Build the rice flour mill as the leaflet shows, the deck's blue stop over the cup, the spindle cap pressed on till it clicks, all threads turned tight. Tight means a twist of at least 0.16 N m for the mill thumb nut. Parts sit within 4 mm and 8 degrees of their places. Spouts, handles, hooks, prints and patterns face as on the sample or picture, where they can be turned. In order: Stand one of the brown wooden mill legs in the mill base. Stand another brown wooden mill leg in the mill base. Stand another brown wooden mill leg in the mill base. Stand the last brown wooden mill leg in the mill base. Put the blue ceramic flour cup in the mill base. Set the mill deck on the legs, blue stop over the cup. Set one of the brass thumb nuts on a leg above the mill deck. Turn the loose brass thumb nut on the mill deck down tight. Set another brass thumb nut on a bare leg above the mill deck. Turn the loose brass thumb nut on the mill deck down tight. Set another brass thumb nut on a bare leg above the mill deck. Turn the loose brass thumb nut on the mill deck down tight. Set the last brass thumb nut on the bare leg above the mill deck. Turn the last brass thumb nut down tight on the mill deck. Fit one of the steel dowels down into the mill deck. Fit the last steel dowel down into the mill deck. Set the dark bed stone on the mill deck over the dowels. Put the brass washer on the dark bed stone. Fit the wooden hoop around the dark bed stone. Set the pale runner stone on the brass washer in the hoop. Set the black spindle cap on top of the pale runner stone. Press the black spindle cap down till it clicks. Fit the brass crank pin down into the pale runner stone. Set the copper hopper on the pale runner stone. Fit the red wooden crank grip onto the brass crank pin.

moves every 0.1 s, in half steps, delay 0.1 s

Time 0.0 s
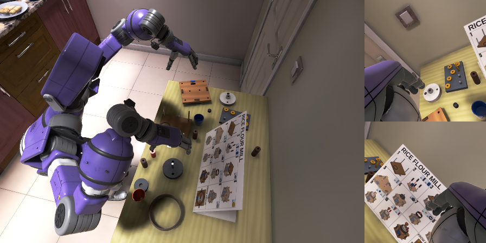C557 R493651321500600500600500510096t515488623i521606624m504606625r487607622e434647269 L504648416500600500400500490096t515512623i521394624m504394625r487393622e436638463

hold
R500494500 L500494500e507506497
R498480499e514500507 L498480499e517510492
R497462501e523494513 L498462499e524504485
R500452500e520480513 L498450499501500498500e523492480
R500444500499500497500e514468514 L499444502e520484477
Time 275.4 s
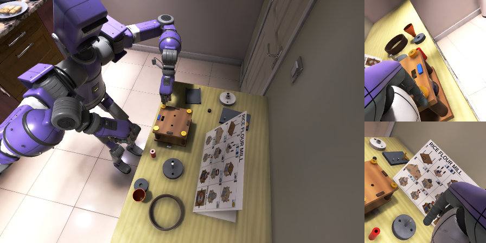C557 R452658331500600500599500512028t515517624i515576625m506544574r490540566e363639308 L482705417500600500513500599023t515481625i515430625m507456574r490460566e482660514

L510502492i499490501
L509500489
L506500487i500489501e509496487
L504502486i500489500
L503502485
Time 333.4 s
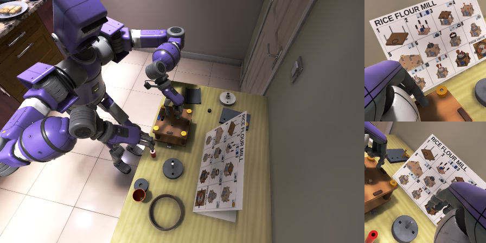C557 R462671331499600502599501512096t515480619i521612620m504614621r488614618e371644307 L495689386491595472407503537021t515478624i515428625m507456574r490460566e495653484

R564584497506502499500t500498498i500496502m500498501 L524434576518506495500
R564584497504502498500t500495497i500499501 L524434576518506495500t500499500
R565588496504502498500t500501500i500501499m500500499 L523434578518506495500i500501500
R567586497504502501500t500506503i500500499 L523434578519506493500
R564582497t500512504i500496501m500500499 L523438573518506495500
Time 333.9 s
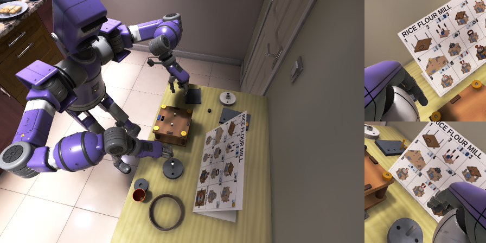C557 R479694330499600507599500511096t515480619i521611621m504613621r488612618e385651308 L501672407495599488409501542021t515478624i515428625m507456574r490460566e491643498

R558574496503500499500t500501501i500500501m500500501e552526513 L520444567515504496500e477472538
R547562495504500498500t501500500i500501499m500501500 L515452556512504496500
R536544497t501504501i500498500m500499500 L511464541511502495500
R524530499t500498499i500501499m500498501 L508476527508502498500
R513516499i500502500 L504488515
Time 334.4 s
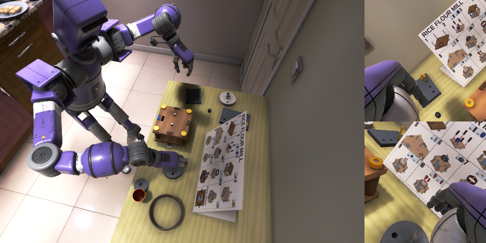C557 R492710329499600510599500510096t515487622i521609621m504613621r488612618e396657311 L506659423500600499411500545021t515478624i515428625m507456574r490460566e486639505

R504506498500502500500
L500500500
hold
R499500502
R501510506
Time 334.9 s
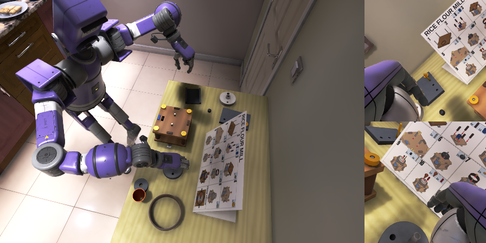C557 R493711329499600510600500510096t515483620i521611621m504612622r488612618e396658311 L506658424499600501411499546021t515478624i515428625m507456574r490460566e486639505

R501524510
R503544514
R502558516
R501562510
R501554503501500498500e502520504
